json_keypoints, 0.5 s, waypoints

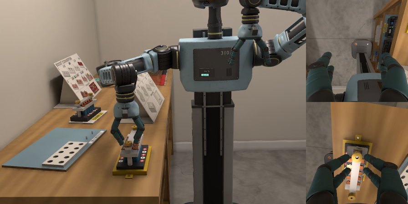R 530 -330 975, 0 0 -100, 14 -99 0, 32, tips 19 -24 131, 19 24 131, -19 24 131, -19 -24 131. L 308 102 1187, 0 0 -100, 0 -100 0, 112, tips 19 66 131, 19 -66 131, -19 -66 131, -19 66 131. Base. Camera 1532 -133 1390, -96 -10 -28, -9 99 -5
{"right": {"points": [530.1, -330.4, 1094.9, 526.7, -304.5, 974.9, 534.0, -355.7, 974.8], "thumb": [18.6, -24.1, 130.9], "index": [18.6, 23.8, 131.0], "middle": [-18.6, 23.5, 131.1], "ring": [-18.6, -23.8, 131.0]}, "left": {"points": [308.1, 101.4, 1307.0, 307.9, 35.7, 1187.0, 307.9, 167.4, 1187.1], "thumb": [18.6, 66.1, 131.0], "index": [18.6, -66.1, 131.0], "middle": [-18.6, -66.1, 131.0], "ring": [-18.6, 66.1, 131.0]}, "base": [0.0, 0.0, 0.000]}

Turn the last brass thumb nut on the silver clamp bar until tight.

{"right": {"points": [547.7, -345.1, 1094.2, 521.4, -344.6, 974.2, 573.8, -346.7, 974.2], "thumb": [18.6, -24.0, 130.9], "index": [18.6, 24.6, 130.4], "middle": [-18.6, 23.4, 130.9], "ring": [-18.6, -24.2, 131.1]}, "left": {"points": [308.3, 101.4, 1307.0, 307.9, 35.7, 1186.9, 307.9, 167.4, 1187.2]}, "base": [0.1, 0.0, 0.000]}
